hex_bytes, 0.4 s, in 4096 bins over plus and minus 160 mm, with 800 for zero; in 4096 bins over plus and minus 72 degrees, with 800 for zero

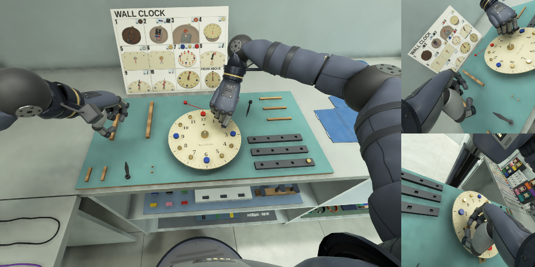R 85 462 389, 0 100 0, -38 0 -92, 2, tips 18 34 106, 18 57 108, 6 45 63, -10 43 56, -22 42 50. L -220 380 305, 0 100 0, -36 0 -93, 11, tips 17 -29 107, 18 -65 108, 7 -44 74, -10 -41 66, -21 -39 60. Camera 519, 0 80 60, 100 0 0

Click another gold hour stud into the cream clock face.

7FB7FE856800800800FFF800800800800800800800800800800800800800800800800800800800800800E29800800800800800800800800800800800800800800800
